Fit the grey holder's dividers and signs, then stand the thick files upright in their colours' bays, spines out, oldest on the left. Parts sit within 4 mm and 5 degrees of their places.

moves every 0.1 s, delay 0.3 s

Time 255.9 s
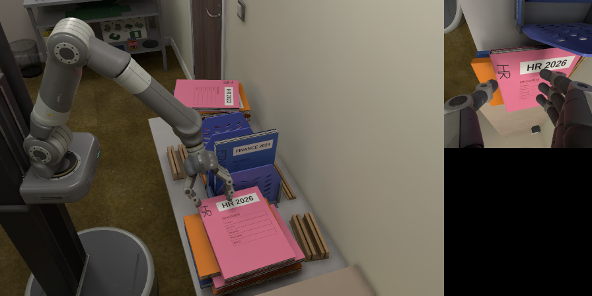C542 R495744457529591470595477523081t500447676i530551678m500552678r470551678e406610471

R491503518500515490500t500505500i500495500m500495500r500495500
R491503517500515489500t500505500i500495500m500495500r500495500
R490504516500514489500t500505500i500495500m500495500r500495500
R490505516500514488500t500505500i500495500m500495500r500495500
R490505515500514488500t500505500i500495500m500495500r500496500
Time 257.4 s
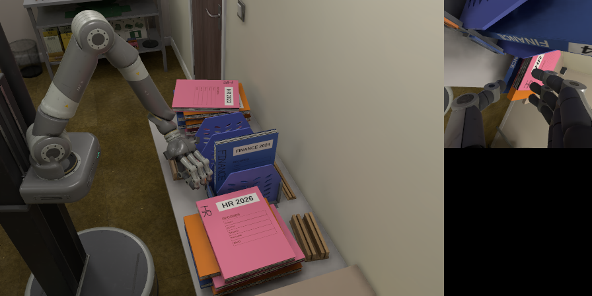C542 R480752480548564440549424457049t500463675i530535678m500535678r470535678e411618501

R502503498
hold
hold
hold
R499487497504503499500t500491500i500509500m500509500r500509500
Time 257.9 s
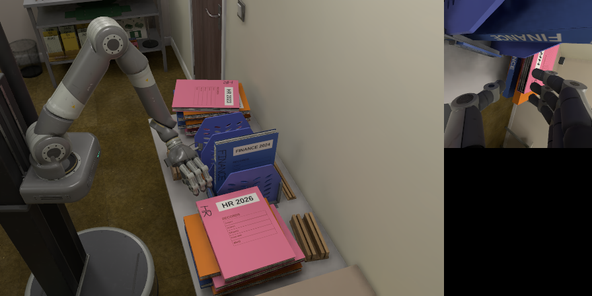C542 R482758478549559436536419453049t500463676i530536678m500535678r470535678e417624506

R498472495508506498500t500495500i500504500m500505500r500505500
R498460491511509498500t500488500i500511500m500511500r500511500
R499456490514510499500t500496500i500503500m500503500r500503500
R504460488514512499500t500489500i500511500m500510500r500510500
R509466484514513499500t500496500i500504500m500504500r500504500
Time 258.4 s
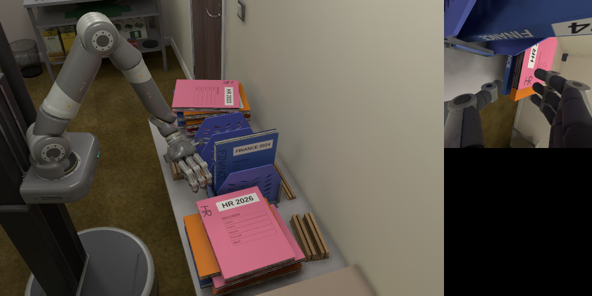C542 R481749476546563438531423445060t500457676i530541678m500541678r470541678e413619501

R517475481513514500500t500489500i500511500m500511500r500511500
R522482478512514501500t500496500i500503500m500503500r500503500
R527489476511514502500t500489500i500510500m500510500r500510500
R530494475511514502500t500496500i500503500m500503500r500503500
R532499475511514502500t500489500i500510500m500511500r500511500
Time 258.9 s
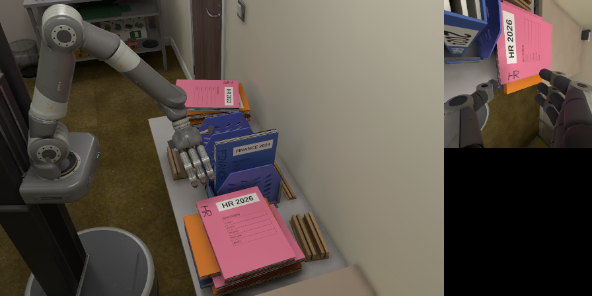C542 R486731468533578447514440421083t500446676i530552678m500552678r470552678e397607485

R533503477512515502500t500496500i500503500m500504500r500504500
R534507481512514501500t500489500i500511500m500510500r500511500
R534509486512513501500t500497500i500503500m500502500r500502500
R533512492512513502500t500489500i500510500m500509500r500509500
R533515498512514502500t500498500i500502500m500502500r500502500
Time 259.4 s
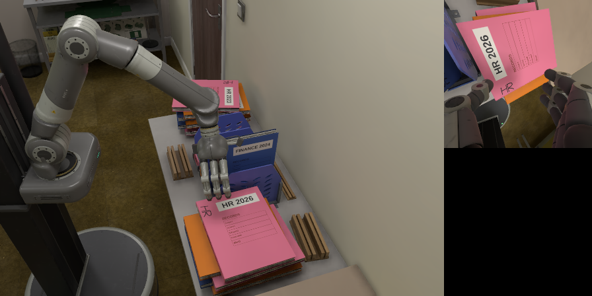C542 R503730455516590459491460409102t500437676i530561678m500562678r470562678e409612478

R533518504512514501500t500490500i500509500m500509500r500509500e534529484
R532520508512513501500t500488500i500515499m500512500r500515499
R529523507513513502500t500478500i500515501m500520500r500515501
R526526508512512502500
R518526505509509501500t500490499i500506500m500509499r500507500
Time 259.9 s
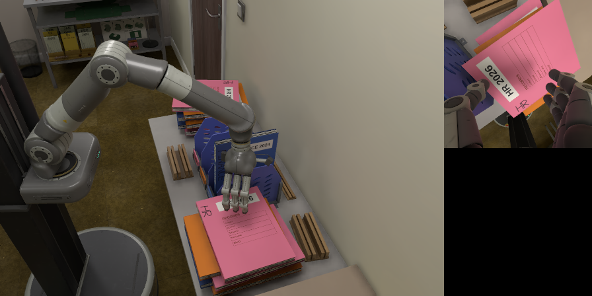C542 R522738454503598478468480407122t500426676i530572679m500572679r470572679e429626470

R509522503506505500500i500505499r500506499
R503512500503503500500m500501500
R501504500
hold
Ri500501500
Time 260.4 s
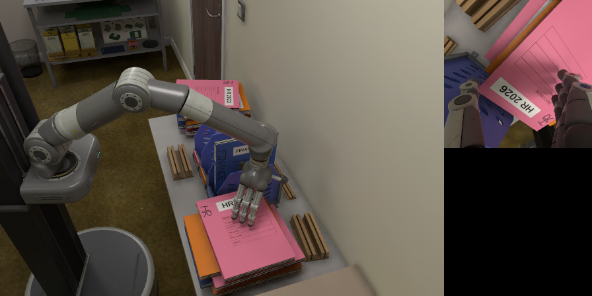C542 R532751458497600495452494412152t500408676i530589678m500590678r470590678e443642464

hold
hold
R500507500
R499514500
R499516500
R498513500
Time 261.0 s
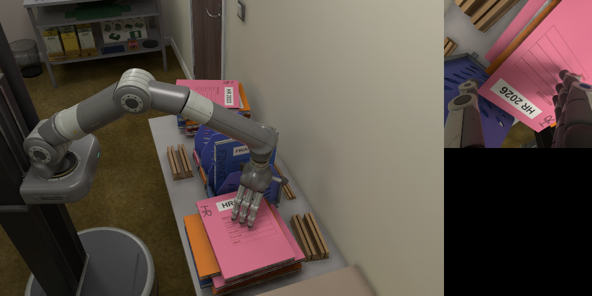C542 R532752458497600495452495413152t500407676i530591678m500591678r470591678e443643464

R490510496r500499500
R480509490
R469508484
R460509480t500502501
R457509477504502500500t500504502r500504499
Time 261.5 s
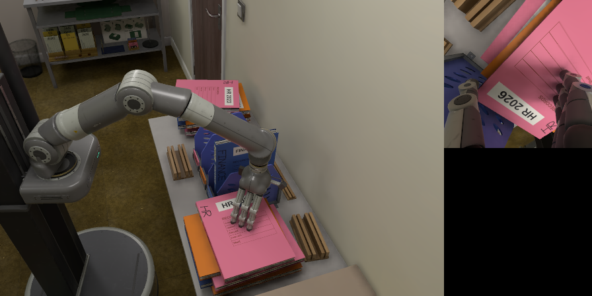C542 R531756457497600493453493412152t500407676i530590678m500590678r470591678e444644465

R459509479504500500500t500505502i500504498m500505498r500505499e479479479
R465509485504495500500t500506502i500505498m500506497r500506498
R472509491505491500500t500507503i500505498m500507497r500507498
R477508495504488500500t500507503m500508497r500507497
R479508497504486500500t500507503r500507497
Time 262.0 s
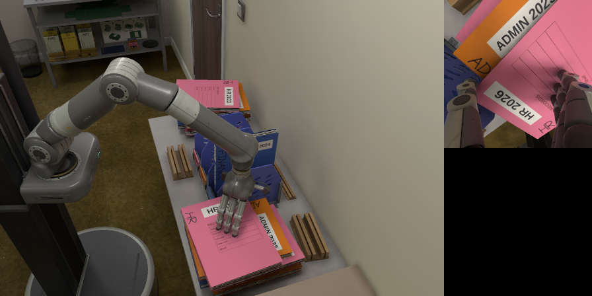C542 R516756450498600492457491410152t500403674i530588679m500586680r470586679e435633461

R482508497504486500500m500506498
R487507497503490500500t500506502
R499501496503499499500i500498501
R508494494503507499500t500502501i500493501m500497500r500497500
R509483494501505499500t500499500i500492502m500494501r500494501
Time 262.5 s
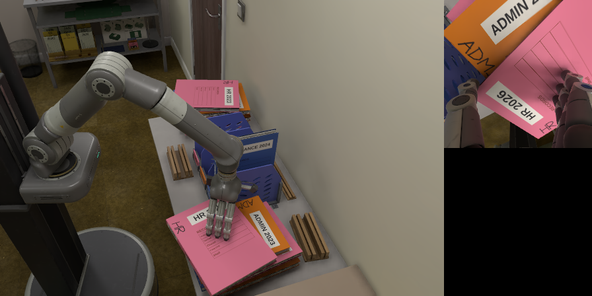C542 R506757449498600493476493403152t500408676i530594677m500592677r470591678e429627458

R505476499499499499500t500497499i500490501m500489501r500489501
R495477505494494499500i500488500m500487500r500487500
R486485509489490499500i500489500m500488500r500488500
R481491511486489498500i500489500m500489500r500488500
R477494511486489498500i500489500m500488500r500488500
